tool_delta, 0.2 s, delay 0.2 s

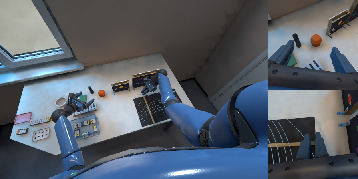R 76 824 503, -55 81 -20, -38 -3 92, 15. L -338 726 404, 30 51 80, 88 17 -44, 94. Base. Head -16 57. Camera 894, 0 84 54, 100 0 0

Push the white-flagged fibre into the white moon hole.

R488524492495496515501 L500500500 B500500500 E501500
